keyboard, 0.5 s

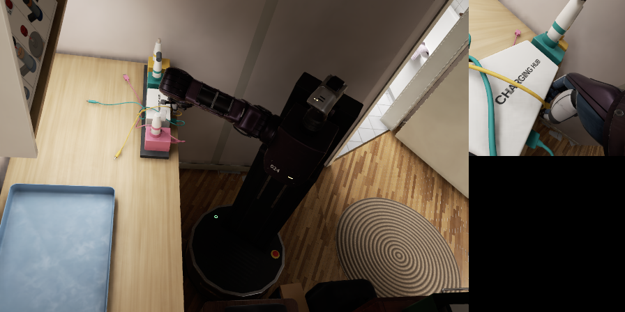R 46 1238 1174, -7 100 -1, -11 1 99, 12, tips 8 27 104, 21 51 106, 7 52 106, -8 36 47, -18 36 43. Base. Camera 1290, 19 77 61, 97 -24 0

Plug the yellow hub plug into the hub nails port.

> s1 x11
